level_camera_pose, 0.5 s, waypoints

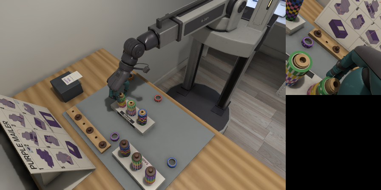R -109 701 577, 0 100 0, -72 1 -70, 31, tips 15 21 122, 24 67 123, 7 68 123, -8 29 64, -17 31 56. Base. Camera 805, -1 77 64, 100 1 0
R473675394500600500428501430031t500500500i500500500m500500500r500500500l500500500 B500500500

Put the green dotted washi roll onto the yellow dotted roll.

R473680394500600500428500430017t500504499i499499499m500496499r499500504l500500506
